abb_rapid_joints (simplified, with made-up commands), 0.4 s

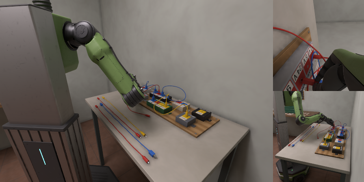R joints -17 37 116 -42 -24, 469 -369 891, 47 -64 -61, 81 58 1, 0, tips 15 39 124, 16 56 125, 6 44 71, -10 40 63. Torso joints 747. Base. Camera -539 -450 1258, 93 10 -36, 10 -99 -2
MoveAbsJ [-16.8,36.8,116.5,-41.9,-23.7], v10, fine, tool0;
g_MoveTo 0.0;
Set_thumb [15.0,38.6,124.0];
Set_index [16.1,56.1,125.1];
Set_middle [6.4,43.6,71.4];
Set_ring [-10.1,40.3,63.3];
Set_torso [747.2];
Set_base [0.0,0.0,0.0];

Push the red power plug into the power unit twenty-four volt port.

MoveAbsJ [-17.7,36.8,115.9,-40.4,-23.8], v20, fine, tool0;
Set_thumb [15.9,47.5,121.0];
Set_index [17.4,46.6,122.0];
Set_middle [6.5,43.7,66.7];
Set_ring [-10.1,40.8,58.6];
